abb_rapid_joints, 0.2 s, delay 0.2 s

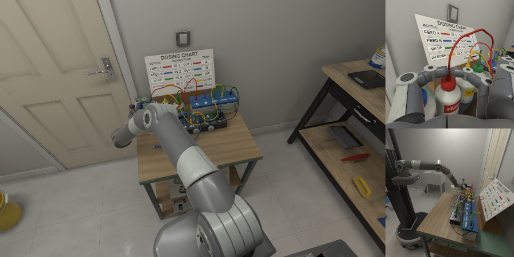R joints 0 85 29 66 85 -122 91, 836 -47 937, 58 -81 11, -81 -58 0, 3, tips 0 -15 157, 30 115 166, 0 11 159, -30 114 166. Torso joints 799. Base. Head -28 50. Camera 8 121 1664, 57 -30 -77, -46 -89 0
MoveAbsJ [0.5,84.6,28.5,65.6,85.4,-122.0,91.2], vmax, fine, tool0;
g_MoveTo 2.9;
Set_thumb [0.0,-15.1,157.1];
Set_index [30.3,114.5,165.7];
Set_middle [0.0,11.1,158.7];
Set_ring [-30.3,114.5,165.7];
Set_torso [799.4];
Set_base [0.0,0.0,0.0];
Set_head [-27.5,50.3];

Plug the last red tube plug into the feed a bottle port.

MoveAbsJ [-0.6,83.4,28.9,68.2,88.9,-125.4,94.0], vmax, fine, tool0;
g_MoveTo 16.4;
Set_thumb [0.0,-21.1,158.5];
Set_index [30.3,125.0,157.1];
Set_middle [0.0,18.6,160.5];
Set_ring [-30.3,131.0,150.1];
